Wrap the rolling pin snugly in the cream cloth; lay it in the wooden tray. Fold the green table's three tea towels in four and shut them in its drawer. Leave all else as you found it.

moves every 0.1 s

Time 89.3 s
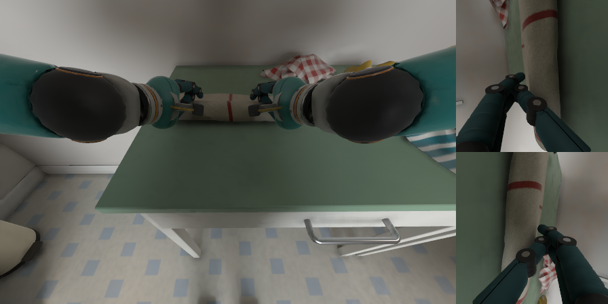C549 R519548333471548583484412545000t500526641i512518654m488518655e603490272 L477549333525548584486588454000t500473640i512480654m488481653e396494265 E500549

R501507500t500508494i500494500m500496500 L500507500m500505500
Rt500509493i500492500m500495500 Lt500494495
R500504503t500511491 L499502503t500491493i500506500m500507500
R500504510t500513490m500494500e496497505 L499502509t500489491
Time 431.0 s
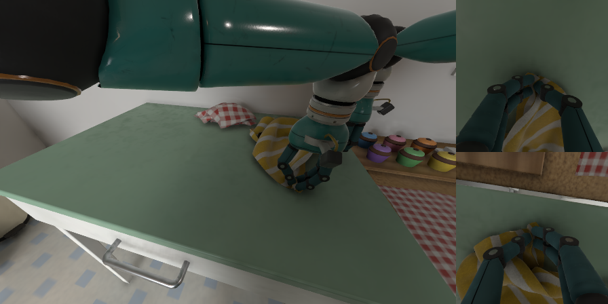C535 R576559343500600503495503400000t500491646i512507647m488507647e603484273 L537559308498600501403498525000t500510646i512496646m488496647e473493274 E500536

Lt500476487i500516491m500519490
Rt500523487
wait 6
R501502500 L500501501
R501499500 L500499500
R501496500 L500496500
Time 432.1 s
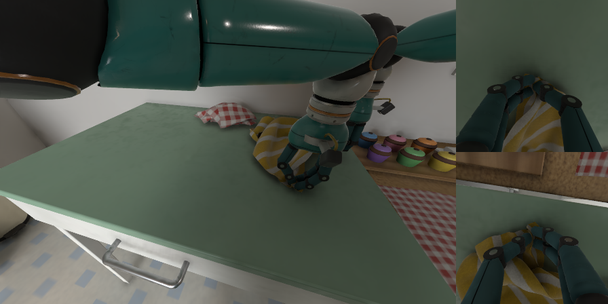C536 R576558343500600503495503400000t500492646i512506647m488506646e603483273 L537558308498600501403497525000t500509646i512497646m488496647e473493274 E500536

R500494500 L500494500
R499493499 L500493500
R499494499 L500494500
R500494499 L500494500
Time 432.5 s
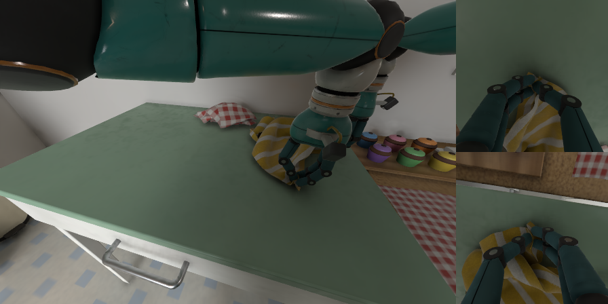C536 R576555342500600503495503400000t500492646i512506647m488506646e604482273 L537556308498600501403498525000t500509645i512497646m488497646e472492275 E500536

R500494499 L499493500500501500500
R499489497500500500500e505490499 L496488501501506500500
R497483495501500500500 L493483502501511500500
R497479494 L492480503501513500500
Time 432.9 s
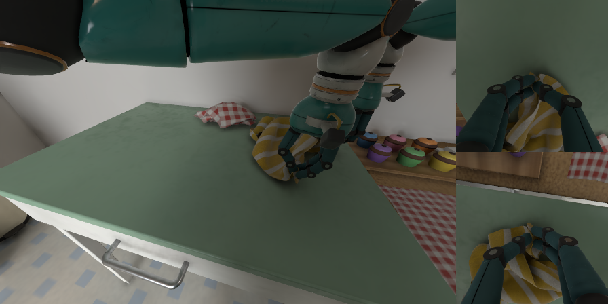C536 R576551342500600504495504400000t500492646i512506647m488506646e606478272 L536551308498600502405497531000t500509645i512497646m488497646e469490277 E500536

R497480494501500499500 L492480503501514499500e486488509
R497480494501500499500 L492480503502514499500
R496480494501500500500 L491479503502513500500
R497480494501500500500 L491480503501513500500
